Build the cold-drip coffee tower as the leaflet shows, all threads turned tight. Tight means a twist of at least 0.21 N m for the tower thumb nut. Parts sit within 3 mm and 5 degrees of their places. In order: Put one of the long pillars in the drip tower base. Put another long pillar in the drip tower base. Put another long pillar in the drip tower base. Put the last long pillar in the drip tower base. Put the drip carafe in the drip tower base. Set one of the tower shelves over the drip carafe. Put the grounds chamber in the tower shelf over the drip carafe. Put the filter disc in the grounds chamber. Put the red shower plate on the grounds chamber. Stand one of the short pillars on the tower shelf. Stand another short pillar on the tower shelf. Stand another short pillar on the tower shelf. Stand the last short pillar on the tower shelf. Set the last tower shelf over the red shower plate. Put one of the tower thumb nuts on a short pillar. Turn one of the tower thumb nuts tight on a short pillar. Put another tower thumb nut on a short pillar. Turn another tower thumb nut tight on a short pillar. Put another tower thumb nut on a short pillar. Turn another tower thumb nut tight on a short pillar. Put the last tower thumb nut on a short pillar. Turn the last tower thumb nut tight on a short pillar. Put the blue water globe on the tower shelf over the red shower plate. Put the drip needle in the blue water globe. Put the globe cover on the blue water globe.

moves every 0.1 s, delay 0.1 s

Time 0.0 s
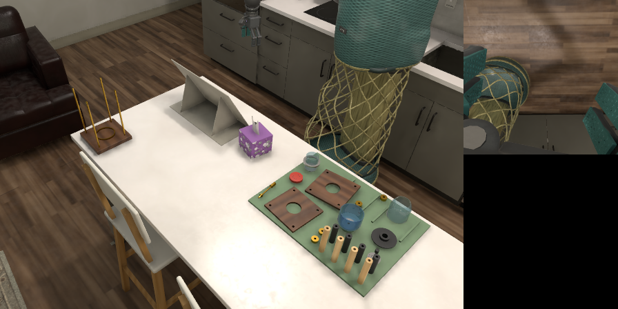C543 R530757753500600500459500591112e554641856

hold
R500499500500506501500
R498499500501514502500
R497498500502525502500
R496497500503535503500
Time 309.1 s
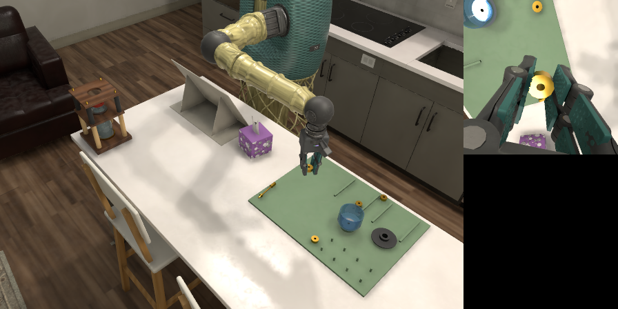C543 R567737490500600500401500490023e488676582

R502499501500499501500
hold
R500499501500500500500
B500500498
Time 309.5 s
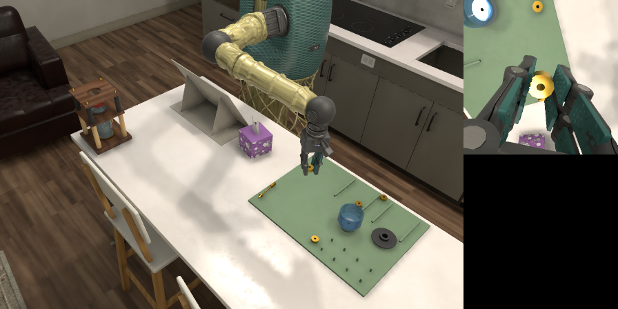C543 R567737490500600500401500489023e488676581

B500500492
B500500482
B500500471
R497499501 B500500462
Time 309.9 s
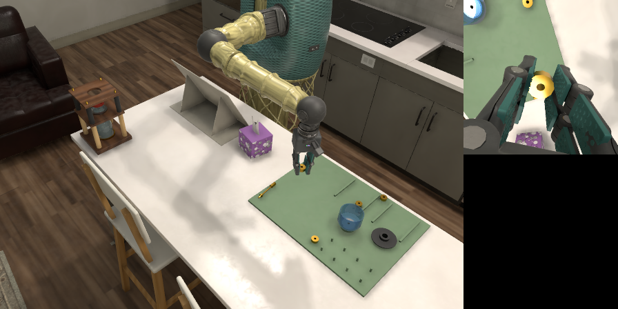C543 R558737491500600501400500493023e484676584

B500500453
R499499501 B500500445
B500500439
R500498502 B500500433
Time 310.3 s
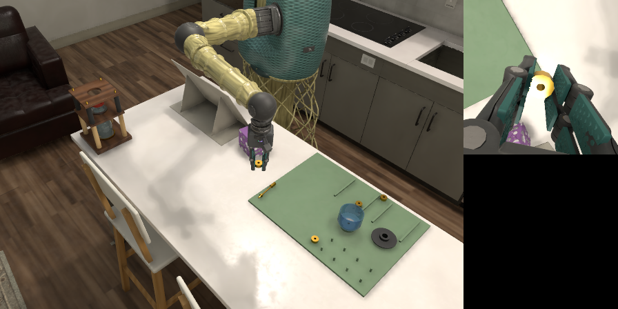C543 R519737497500600501400500508023e463676599

B500500428
B500500424
R500499501 B500500422
B500500421
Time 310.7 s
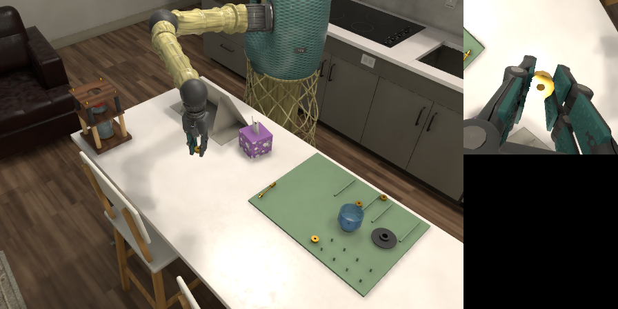C543 R466737517500600501405500531023e434676628

B500500421
B500500422
B500500425
B500500429
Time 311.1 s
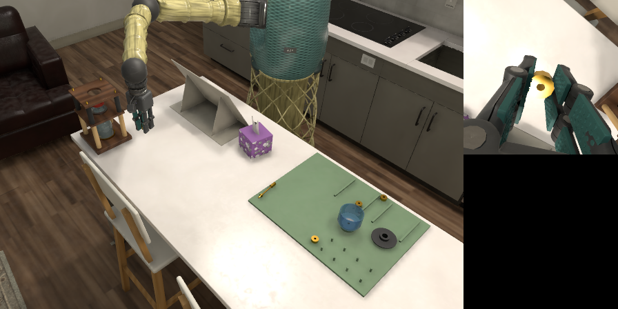C543 R415737550501600500415500553023e412676666

B500500434
B500500441
R503498499 B500500448
B500500455
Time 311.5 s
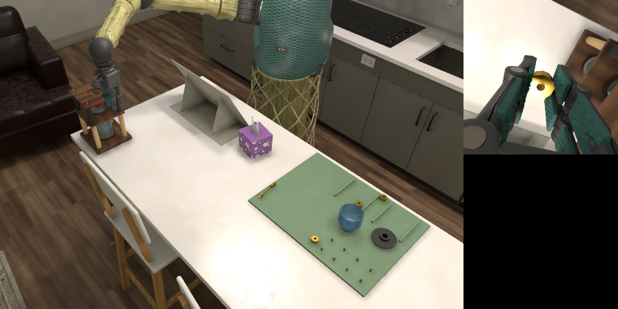C543 R382737586501600500427500568023e400676702

B500500464
R502499499 B500500473
B500500483
R503500497 B500500493
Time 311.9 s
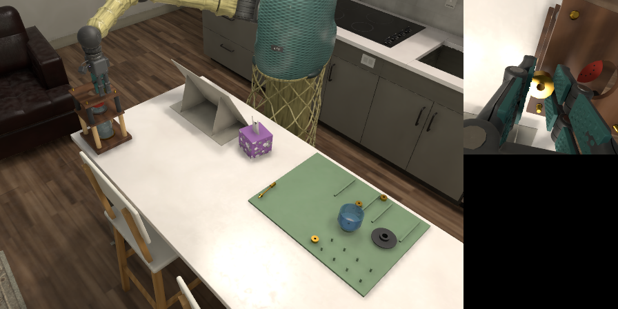C543 R367737606501600500434500575023e397676722

hold
hold
hold
hold
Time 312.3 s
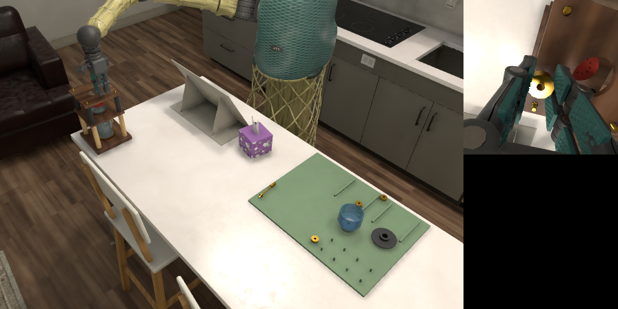C543 R367737607500600500435500576023e397676724

hold
hold
R495500495
R488500490
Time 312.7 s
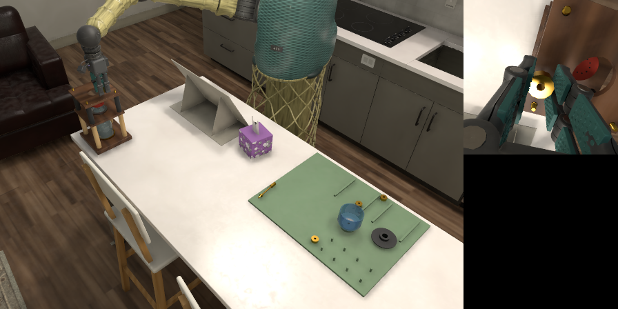C543 R367737607500600500434500576023e397676724

R480502484500501501500
R475503480500502501500
R476502480
R480502483500501501500
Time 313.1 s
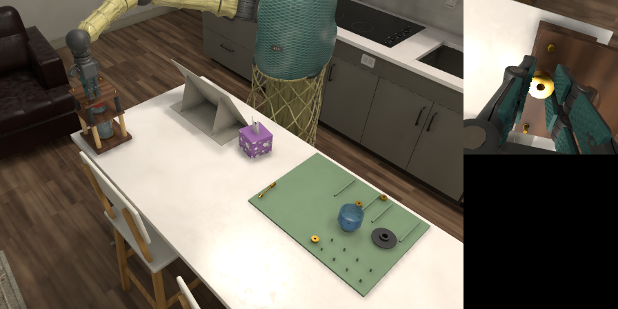C543 R357738599501600501436500577023e399677714

R487502489
R493504494
R497502498
hold
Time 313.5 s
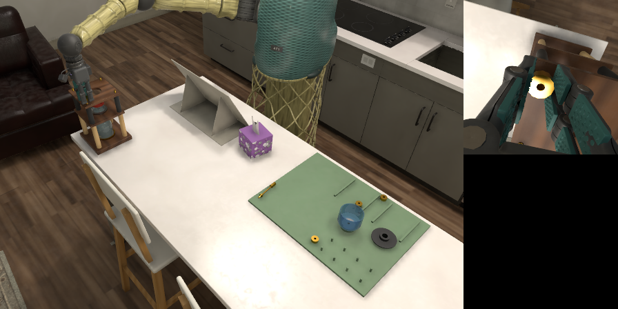C543 R352740595500600501436500577023e401679705

R501499500
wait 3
R501499501
R500499502
hold
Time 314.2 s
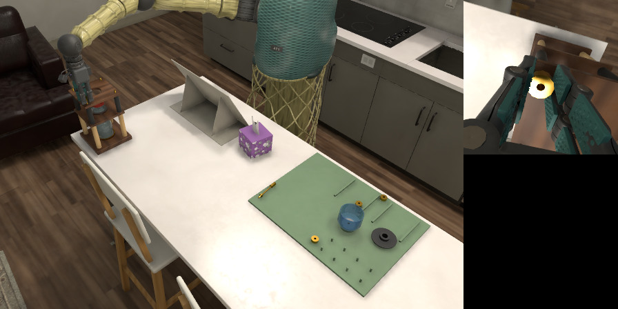C543 R352740595500600501436500577023e401679705

hold
hold
hold
R502499500
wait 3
R501500500
R501502500
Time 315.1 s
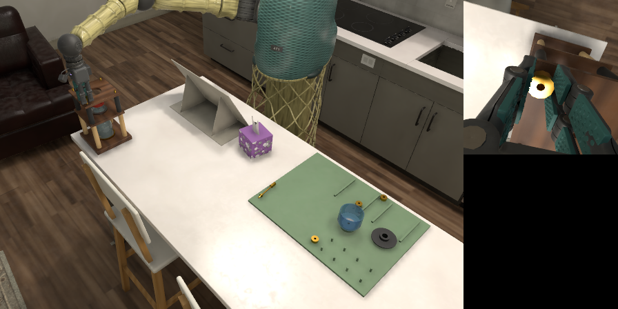C543 R352740595500600501436500577023e401679705

R501503501
R502503501
R501504500
R501499500
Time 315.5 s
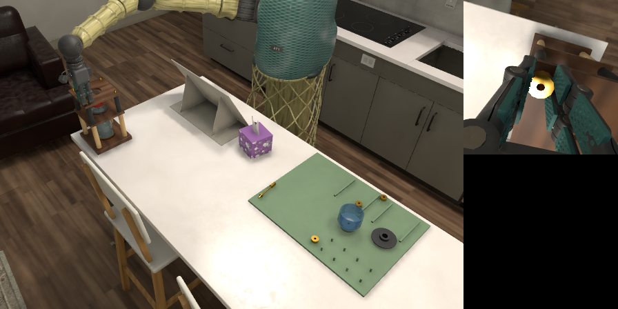C543 R352741595500600500436500577023e401679706

R501498501
hold
hold
hold
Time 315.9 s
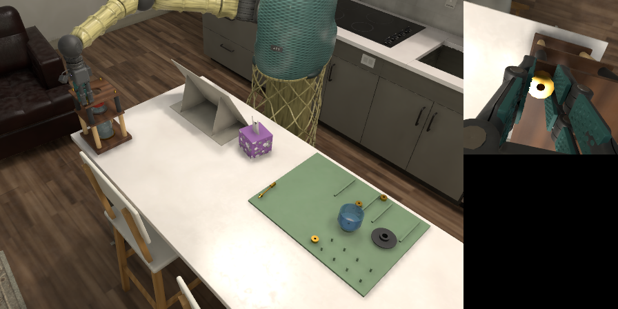C543 R352741595500600501436500577023e401679706

hold
hold
R500499500
R500499500500501500500
R500501500
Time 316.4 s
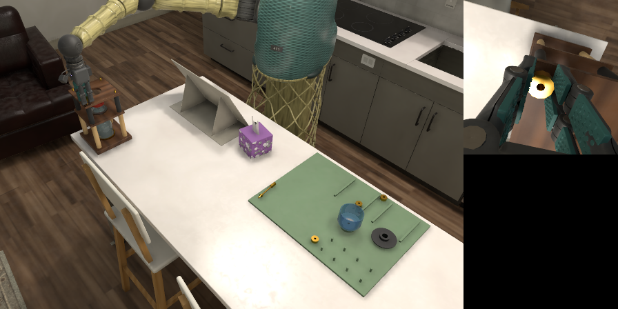C543 R351741596500600501436500577023e401679706

R501503500
R501505500
R501499500
hold
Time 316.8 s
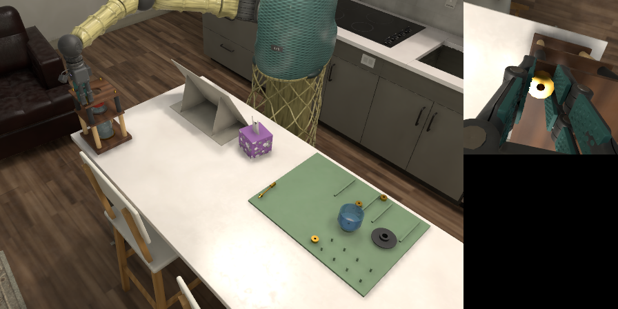C543 R351741596500600500437500578023e401679705

hold
hold
hold
hold
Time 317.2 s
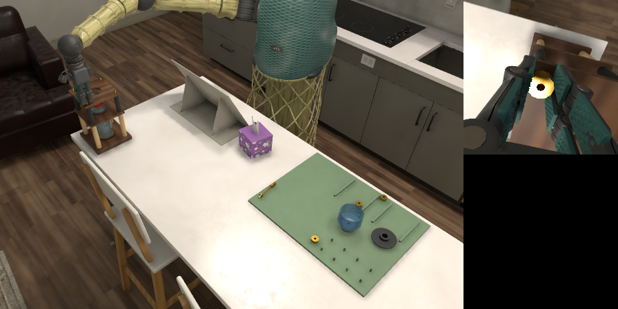C543 R351741596500600501437500578023e401679705

R501499498
R502498498500499500500
hold
hold
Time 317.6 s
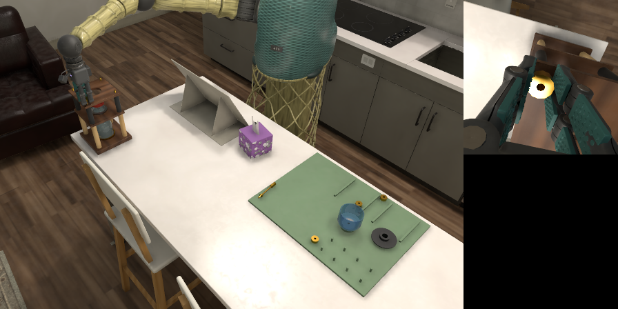C543 R352741595500600501436500577023e401679705

R501499500
hold
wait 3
R502499499
hold
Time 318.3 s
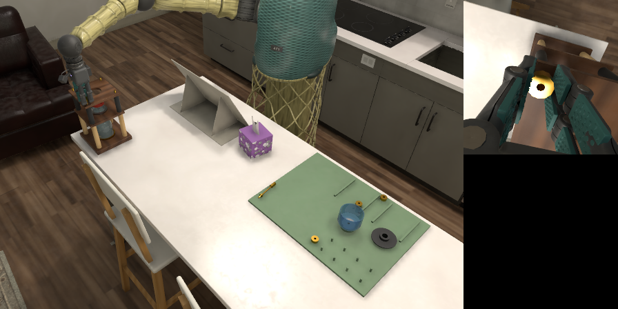C543 R352741595500600501436500577023e401679705

hold
hold
R501498501
R500498501
R500499501
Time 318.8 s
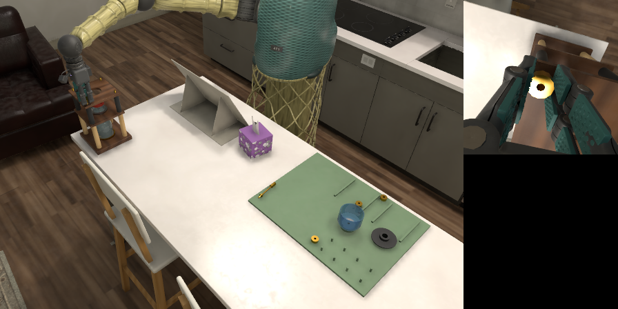C543 R352741595500600501436500577023e401679705

R501500501
R501501501
R501502500
R501503500
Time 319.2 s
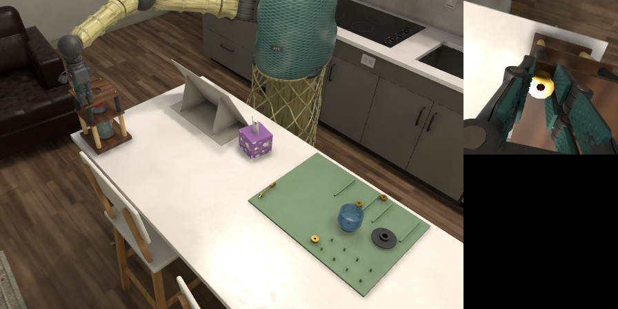C543 R352741595500600501436500577023e401679705

R501504500
R501503500
hold
hold
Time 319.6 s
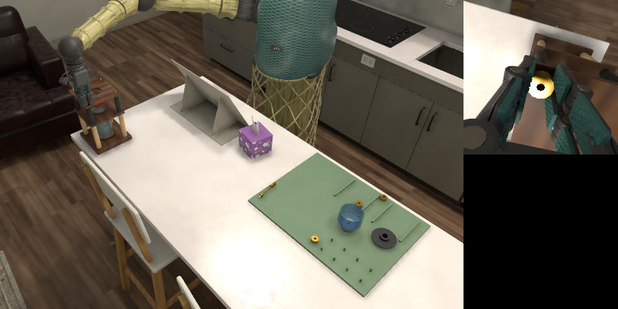C543 R352743595500600501436500577023e401680705

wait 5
R501499501501522501500
R500499501501544501500
R500499500501551500500
R500499501501550500500
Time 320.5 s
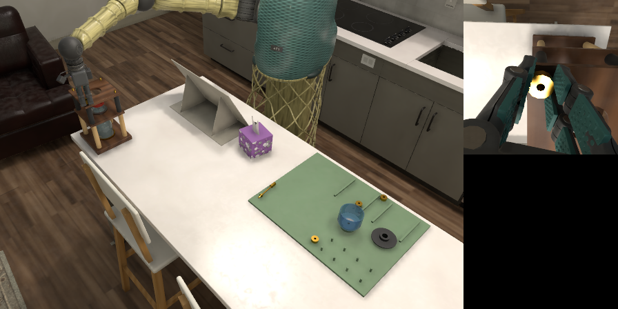C543 R352743595500600501464499593023e401679705

R501499500501538501500
R500499501501524501500
R500499501501518500500
R500499501501517500500
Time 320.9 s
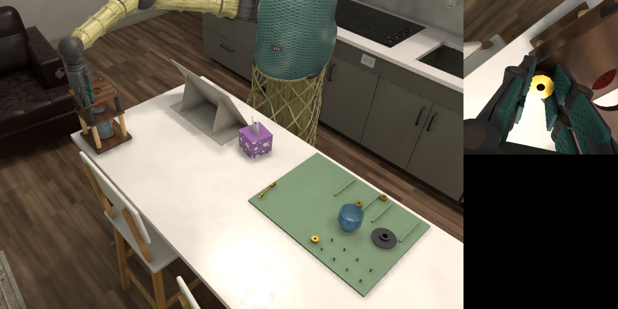C543 R352743595500600501521499598023e402678705

R501498500501516500500
R501498500501518500500
R501498500501530500500
R500498501501544500500
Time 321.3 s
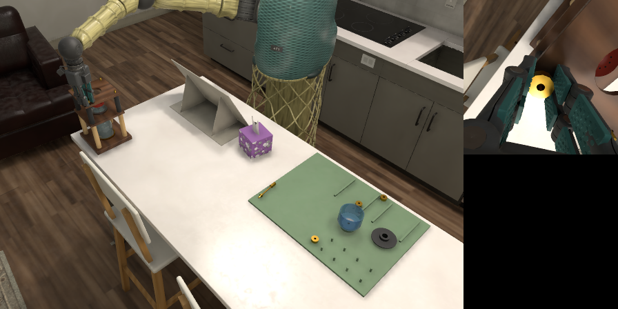C543 R352743595501600501546499589023e402677704

R500498501501550500500
R500498501501552500500
R500498500501552500500
R500498500501552500500
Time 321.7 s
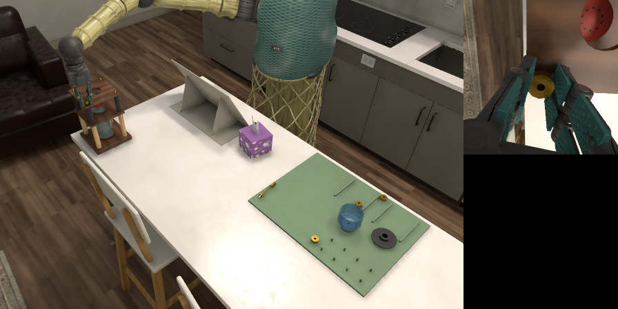C543 R352743595501600500593499536023e402675704

R500498500501552500500
R500498501501552499500
R500498501501552499500
R501498501501552500500
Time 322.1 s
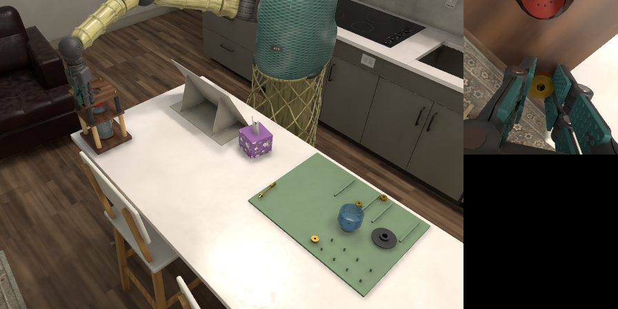C543 R352743595501600500591499459023e403673703

R501498500501552500500
R500498500501552500500
R500498500501551500500
R500498501500551500500
